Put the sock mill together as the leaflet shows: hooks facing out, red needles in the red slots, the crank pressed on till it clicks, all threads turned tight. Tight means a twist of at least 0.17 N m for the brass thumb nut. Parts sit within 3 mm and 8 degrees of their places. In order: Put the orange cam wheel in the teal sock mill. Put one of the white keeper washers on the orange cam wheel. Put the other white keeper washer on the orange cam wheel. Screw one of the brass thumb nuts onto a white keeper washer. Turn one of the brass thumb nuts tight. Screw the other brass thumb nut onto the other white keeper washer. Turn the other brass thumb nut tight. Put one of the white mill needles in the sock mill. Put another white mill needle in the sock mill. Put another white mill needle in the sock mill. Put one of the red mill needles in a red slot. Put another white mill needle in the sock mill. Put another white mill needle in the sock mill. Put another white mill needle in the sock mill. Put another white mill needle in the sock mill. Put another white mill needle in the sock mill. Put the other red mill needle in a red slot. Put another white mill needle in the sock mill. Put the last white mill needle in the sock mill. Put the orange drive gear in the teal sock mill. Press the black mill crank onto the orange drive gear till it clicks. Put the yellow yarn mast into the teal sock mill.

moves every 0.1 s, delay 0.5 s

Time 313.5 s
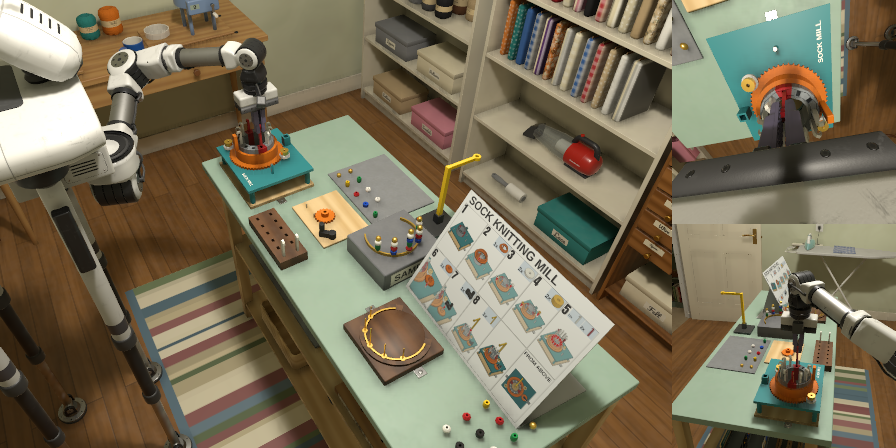C544 R445720579500600499414500449005e358680595

R500513500
R500509500
hold
R500501500
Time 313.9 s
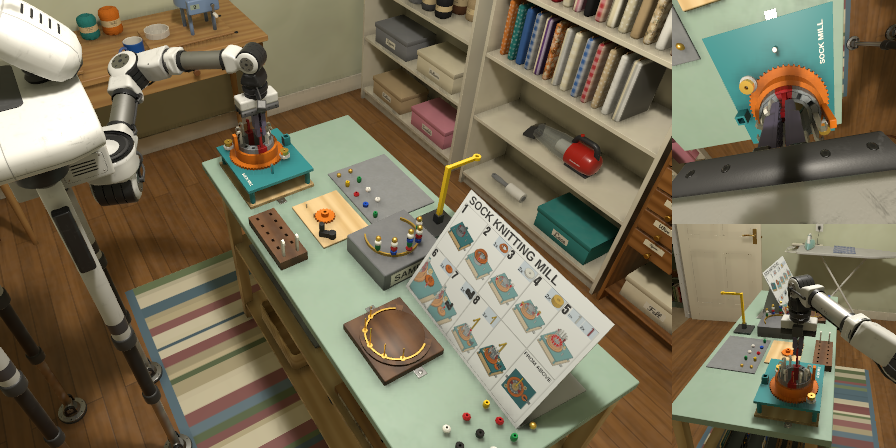C544 R445723579500600499414500449005e358682595

hold
hold
R500501500499501500510
R500501500499501500507
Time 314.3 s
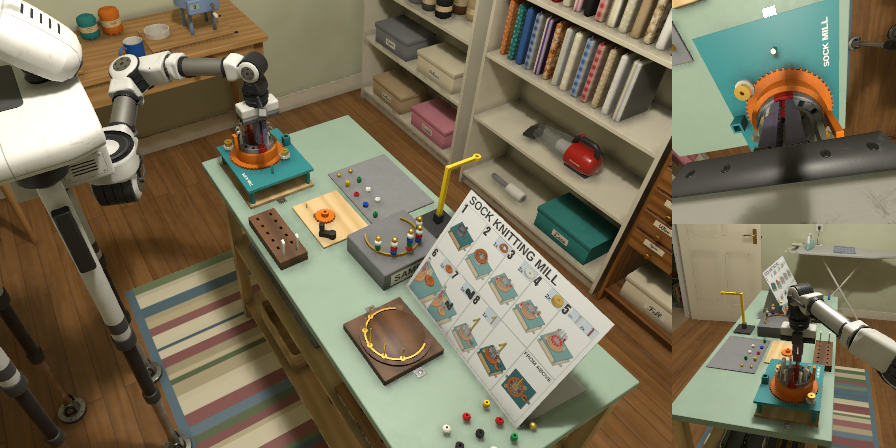C544 R445729579500600499414500449005e358684596

R500501500500500500500
hold
R500494500
R500484500
R502478496
R504477490
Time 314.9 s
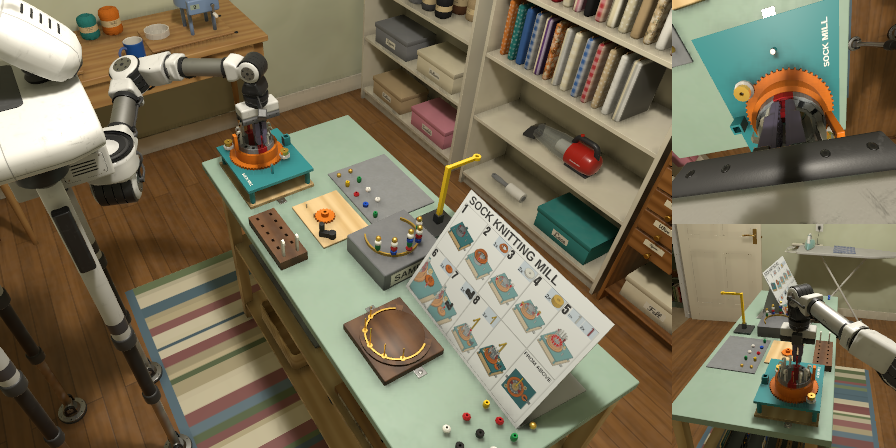C544 R445729579500600499413500450012e358685596

R508484477
R514496461
R519505449
R520510444
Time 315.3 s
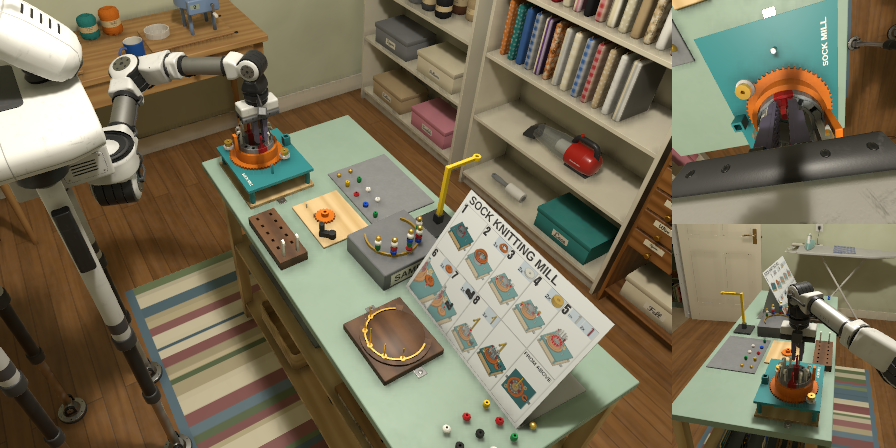C544 R445726579500600499414500450012e358683596

R520511442
R519511443
R520511443e546496489
R520511443e553508489
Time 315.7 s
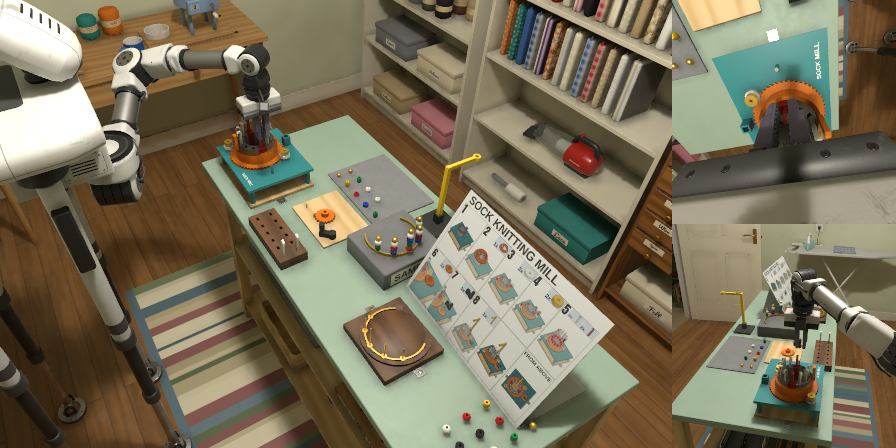C544 R449720569500600499414500450012e364678595

R520511442e554508485
R520512442
R520511444
R519511445
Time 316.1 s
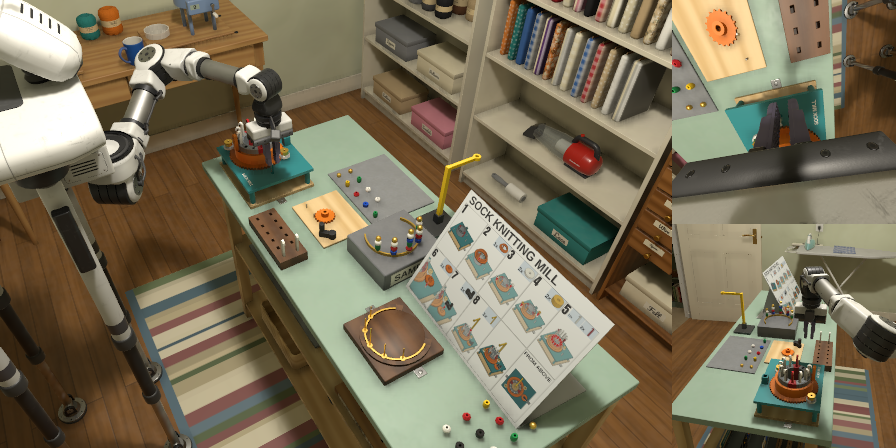C544 R457725545500600499414499450012e381675592

R516515452e545516475
R512520465500499500500e535523483
R508522480e521518490
R503517492
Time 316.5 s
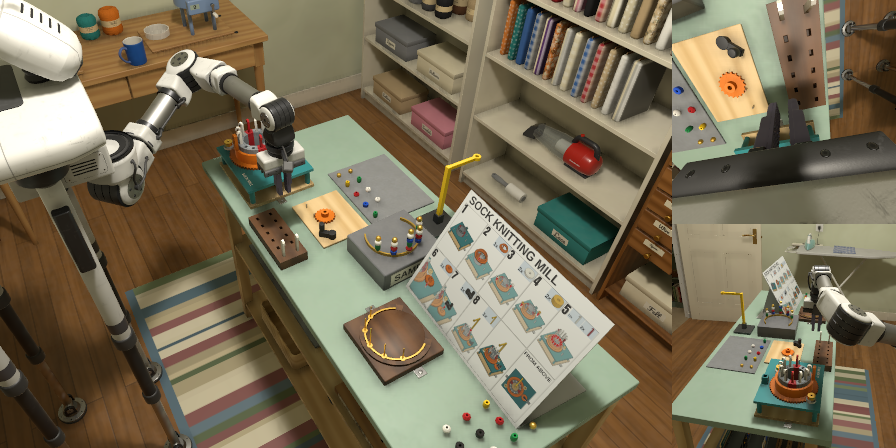C544 R466730520499600499414499450012e404676585

R500510498
R500505501
hold
hold
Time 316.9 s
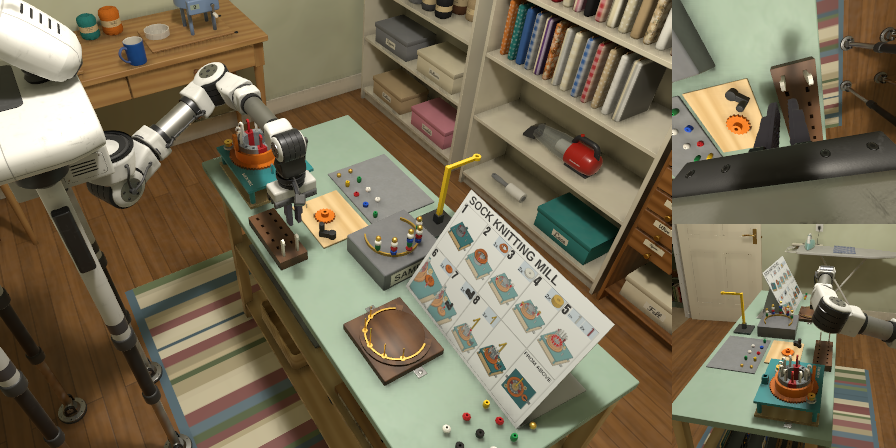C544 R473736500499600499414499449012e422680575

R500499500
hold
R500500500
R500505500
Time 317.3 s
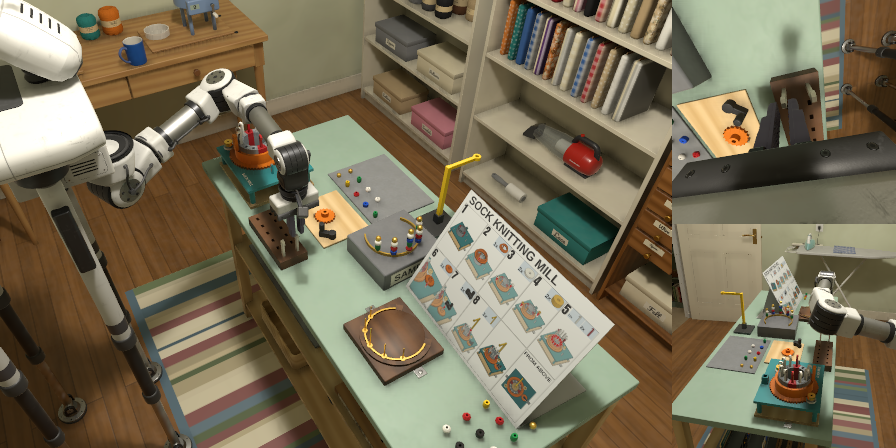C544 R474741498499600499414499449012e425683574

R500510499
R500514499
R500516500
R500514501
R500509500
R500504500
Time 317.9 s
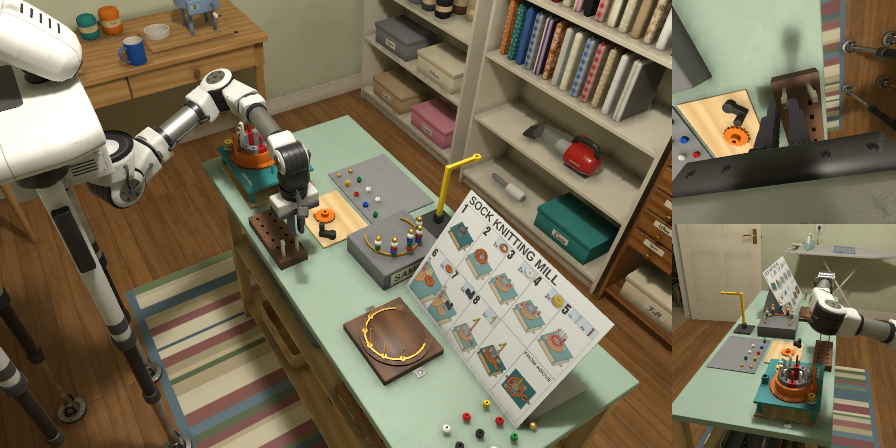C544 R474742498499600499414499449012e425683574

hold
R500500500
hold
R500500500500500500488
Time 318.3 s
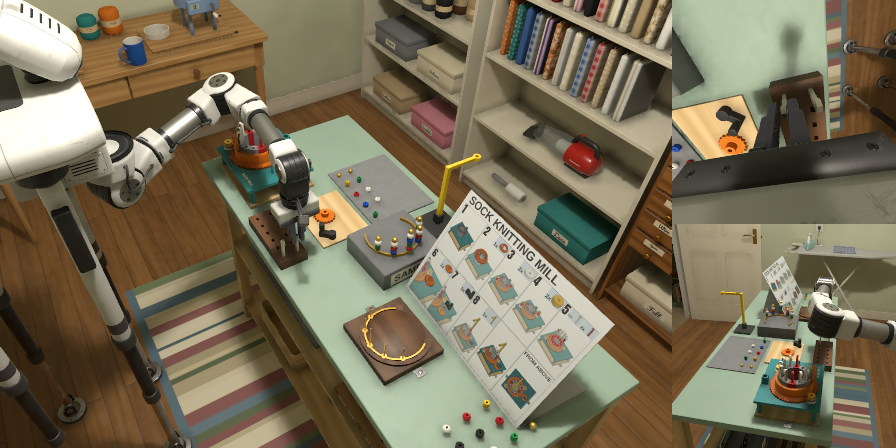C544 R474748498499600499414499449012e426686574

hold
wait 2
R500498500
R500489500
R498478501
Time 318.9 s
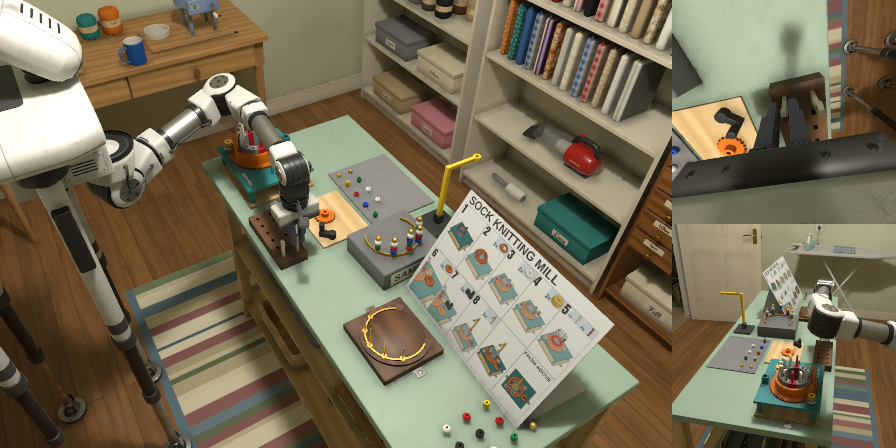C544 R474749498499600499414499449012e426686574

R492471509500501500500
R485469519500502500500
R476473532500505500500
R469478544500509500500
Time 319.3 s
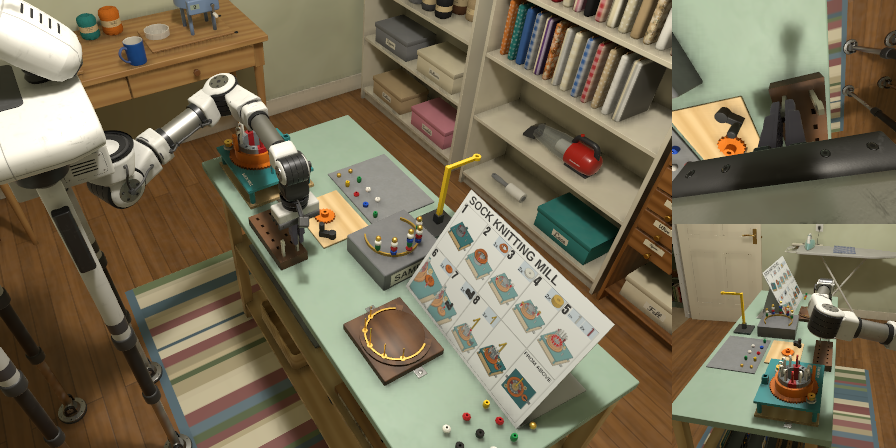C544 R474748498499600499414499449005e426686574

R467481550500511501500
R468482552500512501500
R471483554500513501500
R473482555500513501500e444505519
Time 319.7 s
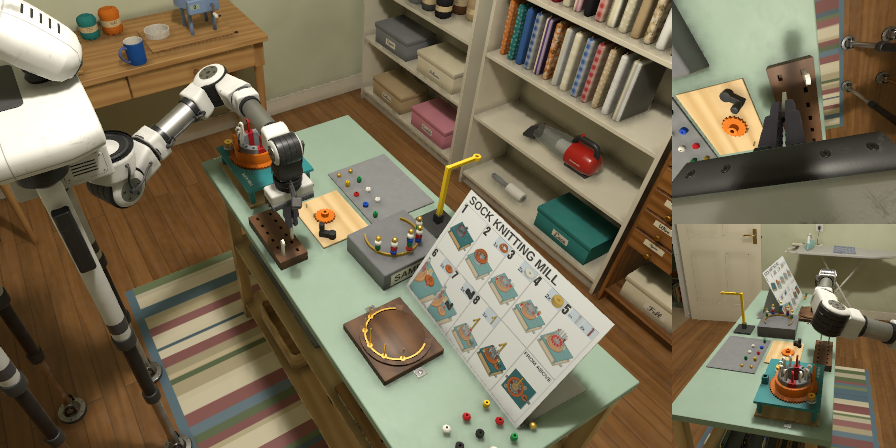C544 R469736504500600499413500451005e420681577

R475482556500513501500e443497512
R478482557501512500500e442488505
R481482558501512500500e448492502
R484482559500512500500e454491498
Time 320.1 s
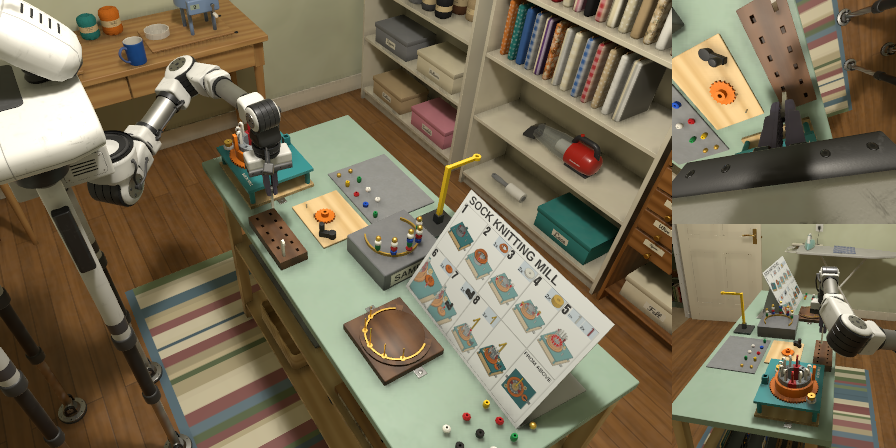C544 R456728525500600499406500466005e398682590

R487484557500511500500e463494497
R489487553501508500500e471494496
R493498541501505500500e479492495
R496509529e486497497
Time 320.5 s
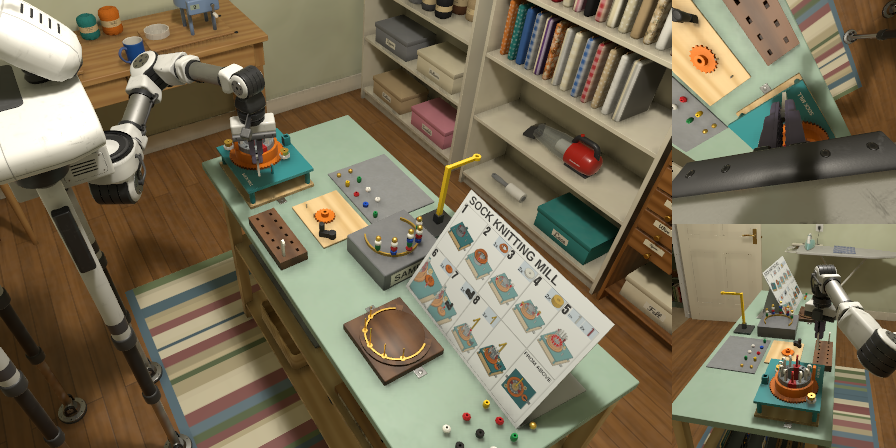C544 R445720549500600499401500484005e373681595

R498514515501501500500
R500513505
R500508500
R500503499
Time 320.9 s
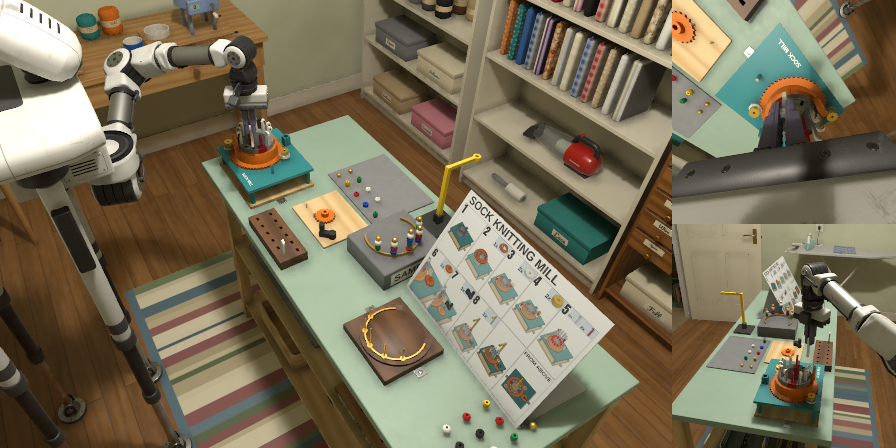C544 R440714572501600499400501498005e356679594

hold
hold
R500501499
R500503499
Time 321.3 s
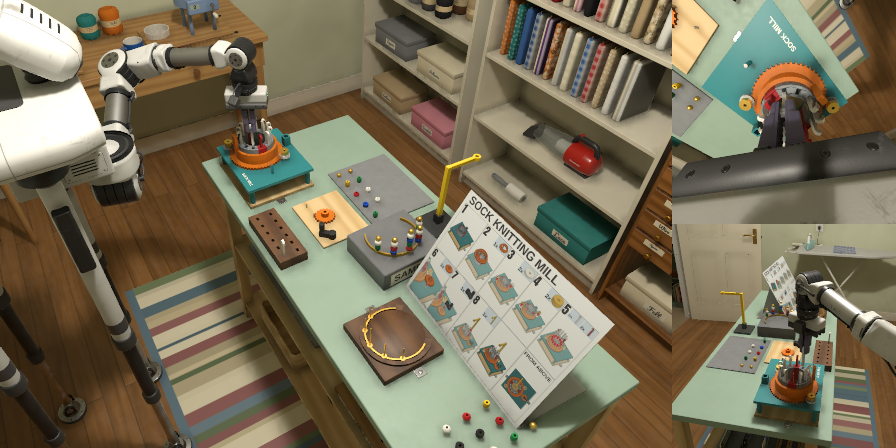C544 R439719578501600499400500499005e352679594

R501504500
R501506500
R500508500
R500511500
R500515500
R500517500
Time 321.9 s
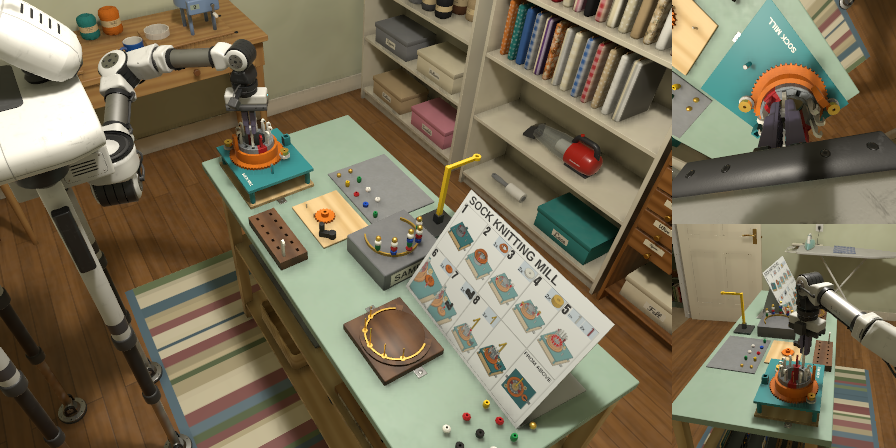C544 R439720577501600499400501499005e352680594

R500514500
R500509500
R500504500
hold
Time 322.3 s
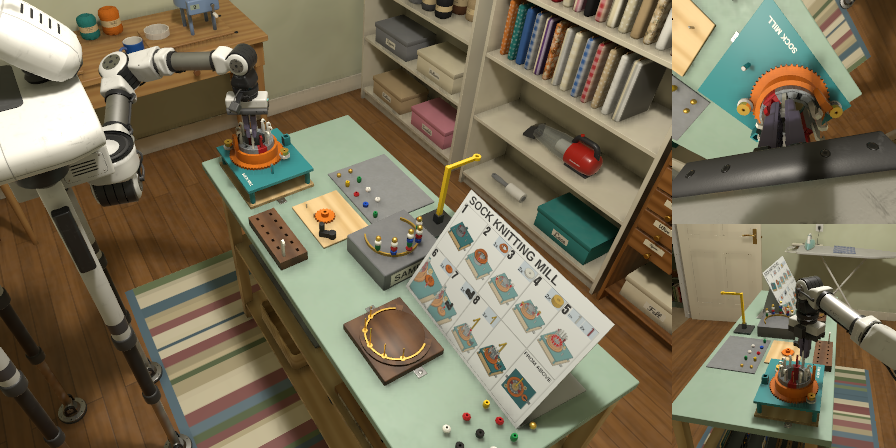C544 R439723577501600499400501499005e352682595

hold
R500501500499500500510
R500501500499500500507
hold
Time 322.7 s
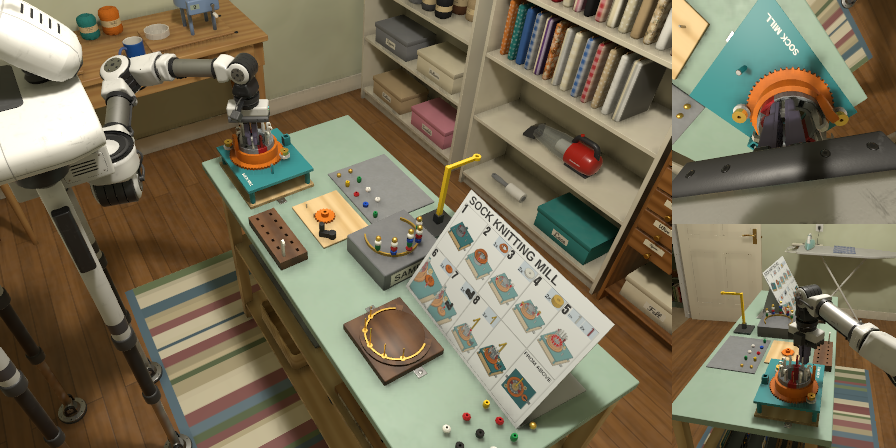C544 R439729577501600499400501499005e352685595

hold
hold
hold
R500494500
R500484500
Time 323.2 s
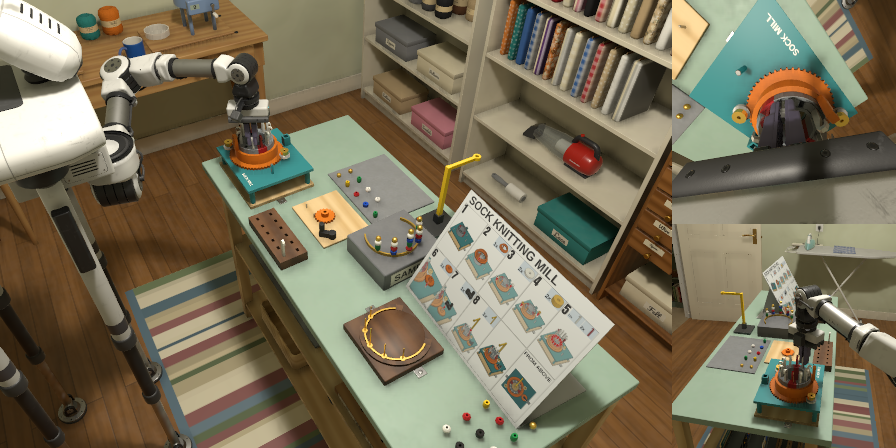C544 R439729577501600499400501499005e352685595

R501477496
R504477487
R508485473500498500500
R513497457500494500500
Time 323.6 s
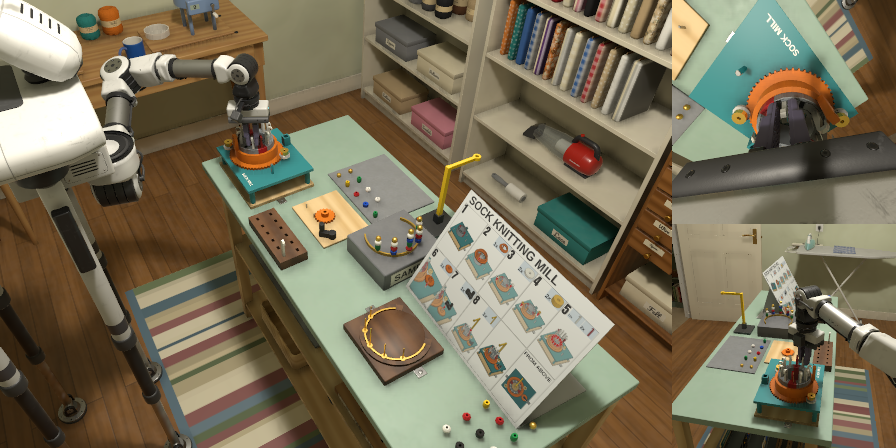C544 R439730577501600499400501499012e352685595

R517506447500491500500
R518510443500489501500
R518511442500488501500e544495498
R518511441500488500500e549499496
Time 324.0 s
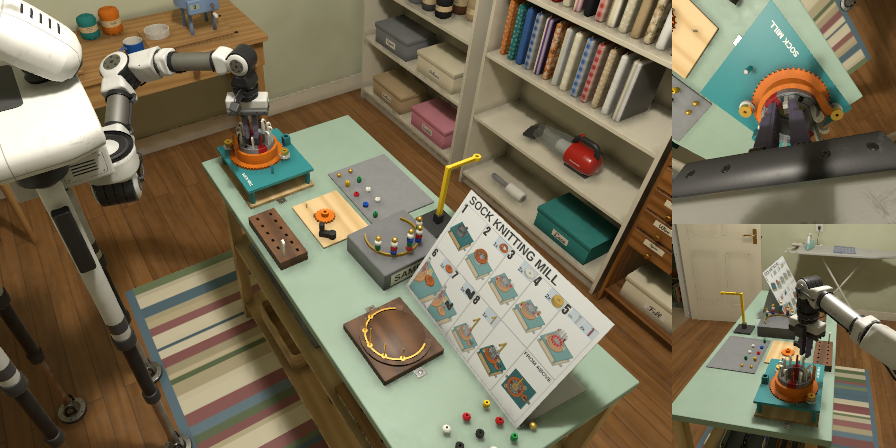C544 R440721575501600499400501499012e353681594

R518511441500488499500e553506495
R517510442500487500500e554502489
R517511442499487500500e556505485
R518511442499487500500e557505480
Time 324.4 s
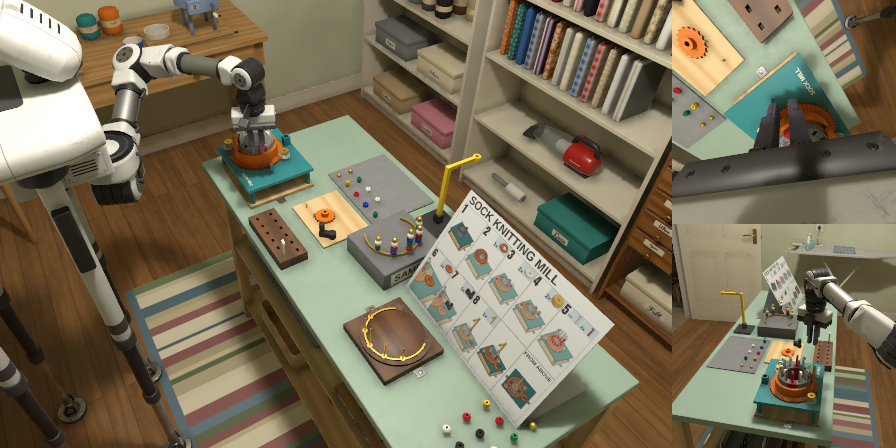C544 R446722554500600499401500487012e366674593

R518511442499488499500e556504475
R518511442500489499500e556509472
R515515449500492500500e548511473
R511521462499495500500
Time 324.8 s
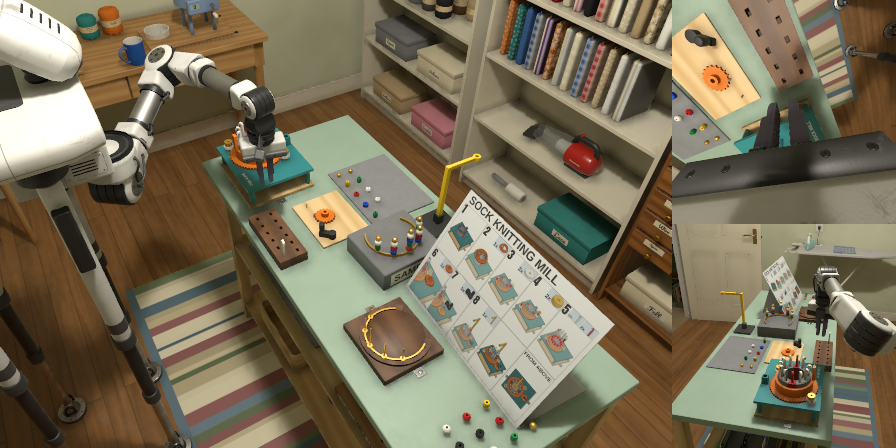C544 R454727529499600500405499469012e389675590

R507521478
R503517491
R501511498
R500505500500500500500
